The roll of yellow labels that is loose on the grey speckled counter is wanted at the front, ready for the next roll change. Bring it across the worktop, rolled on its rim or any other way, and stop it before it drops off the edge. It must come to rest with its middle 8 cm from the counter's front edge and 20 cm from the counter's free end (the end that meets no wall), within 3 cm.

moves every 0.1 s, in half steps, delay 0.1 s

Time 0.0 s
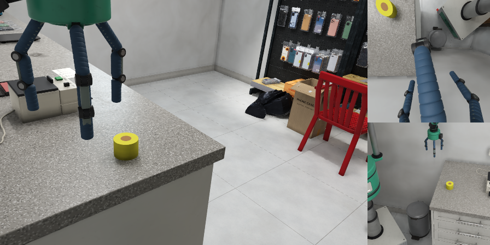C526 R466550356500600500599500489128e555389327

hold
R502504510
R503510528
R506520552
R509528576
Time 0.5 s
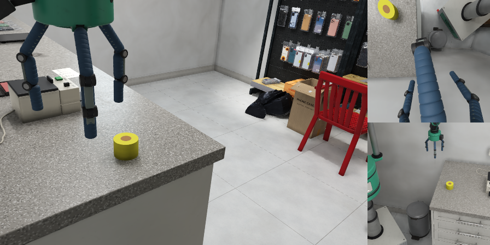C526 R466552362500600500599500489128e553391330

R511534589
R512536595
R512538595
R512538595
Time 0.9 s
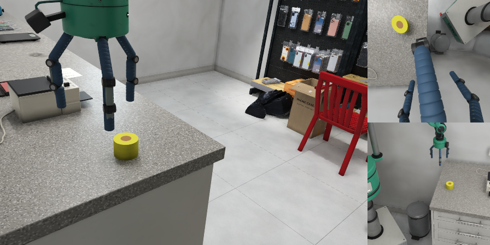C526 R469560382500600499599500489128e550396342

R514540595
R512542595
R512548591
R511556588
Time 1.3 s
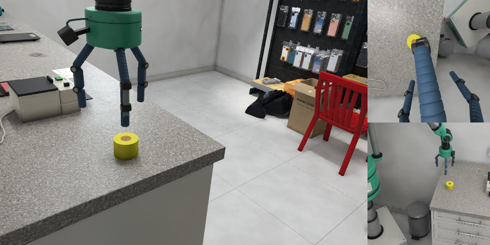C526 R471570402500600499599500489128e546404354

R510560573
R509564555
R505556536
R501542518
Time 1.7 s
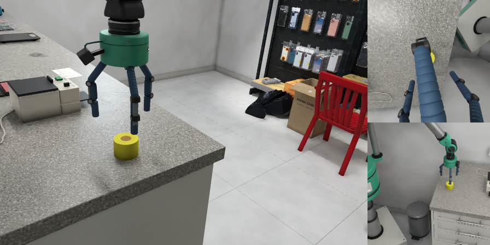C526 R473583415500600499599499489128e542414364

R501524504
R500510500
R500500500
hold
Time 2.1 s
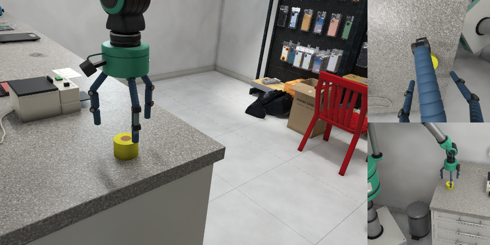C526 R473586416500600500599500489128e541416365

hold
hold
R500514498
R500530498
R500544498
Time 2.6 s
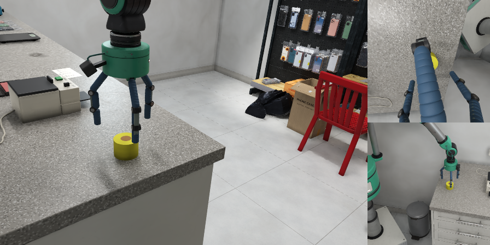C526 R473588415500600500599500489128e539418366

R500544498
R499536496
R499526496
R502514498
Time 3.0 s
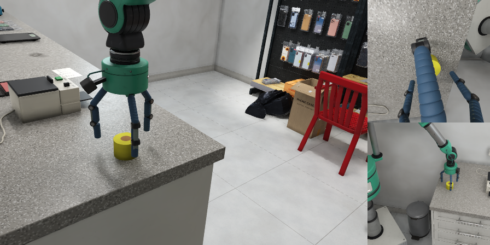C526 R472596415500600500599500489128e536423368

hold
hold
R500498500500500500460
R500498500500500500460
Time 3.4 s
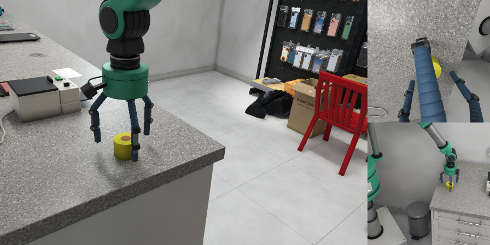C526 R473598415500600500599500489128e536423368

R500498500500500500460
hold
hold
R500500500500500500460
R500500500500500500460
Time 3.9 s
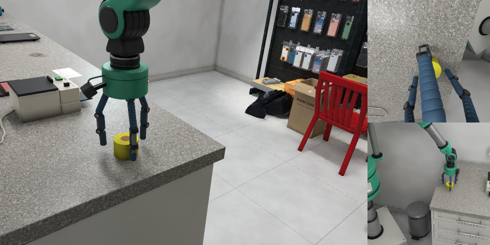C526 R473597415500600500599500489088e536423368

R500500500500500500460
R502500500500500500460
R502500500500500500490
R500498500500500500490
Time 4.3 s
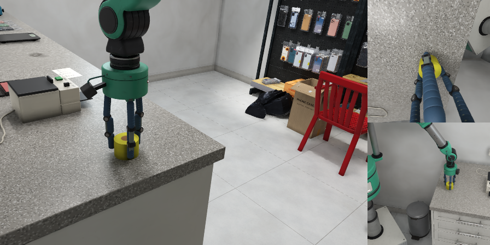C526 R473598415500600500599500489058e536423368

R500490500500500500490
R500480500
R500470500
R500464500
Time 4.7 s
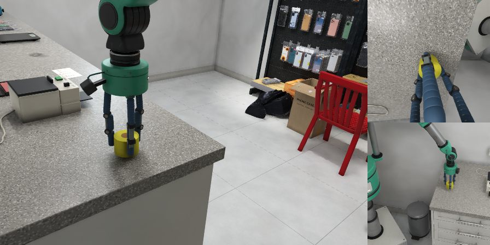C526 R473594415500600500599500489058e538421367

R500468500
R500474500
hold
R500496500
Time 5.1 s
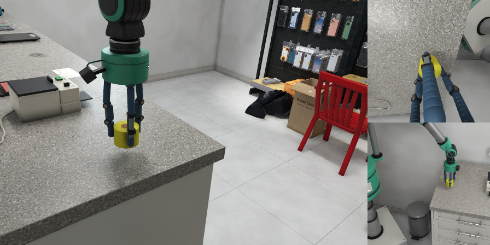C526 R473589415500600500599500489058e539418366

hold
R500498500
R500498502
R507498515
R513498534
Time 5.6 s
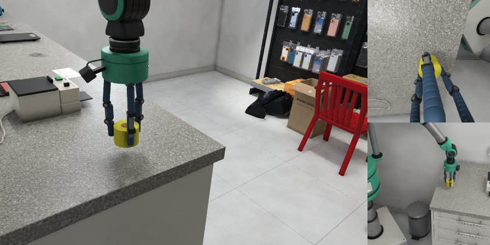C526 R473589416500600500599500489058e540418366

R521498557
R529496576
R535496587
R536496591
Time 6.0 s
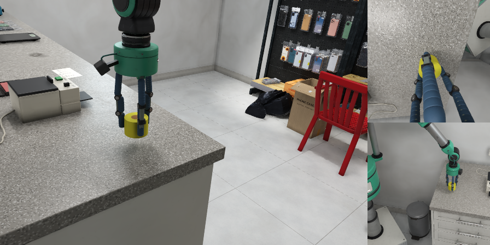C526 R478588429500600499599500489058e542420372

R536500589
R534502589
R532516579
R525528566
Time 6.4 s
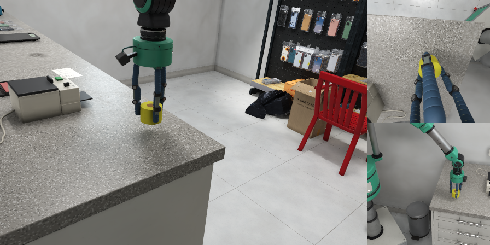C526 R486590450500600499599500489058e547425385

R516534540
R508530519
R502524508
R500518502
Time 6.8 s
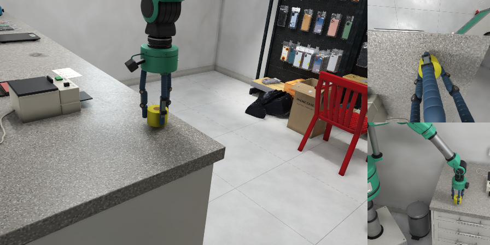C526 R488596457500600500599500489058e547431390

R502510500
hold
hold
R500500498500500500540
R500500498500500500540
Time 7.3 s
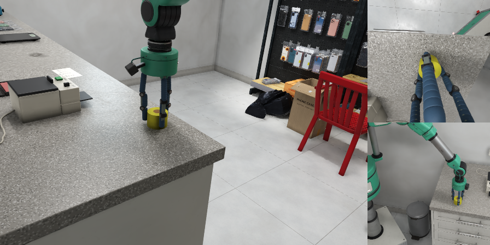C526 R488598457500600500599500489058e547432390

R500500500500500500540
R500500500500500502540
R500500500500500500540
R502500500500500500540
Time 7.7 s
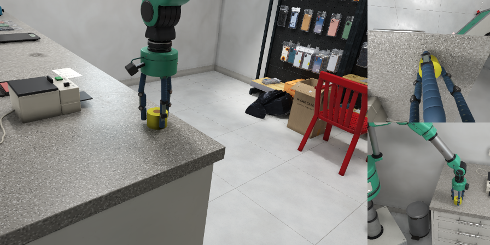C526 R488598456500600500599500489074e547432390

R500500500500500500530
hold
hold
hold
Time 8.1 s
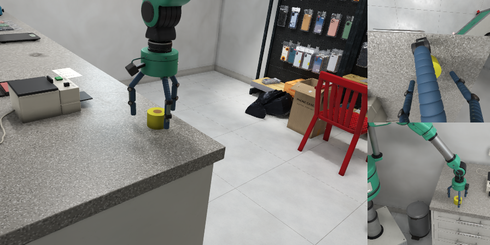C526 R488598456500600500599500489128e547432390

R500496500
R500478500
R500456500
R500426500
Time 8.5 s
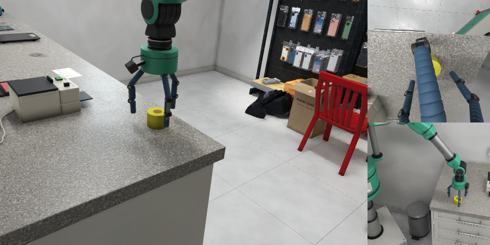C526 R488593456500600500599500489128e548429389

R500406500
R500402500
R500410500
R500432500
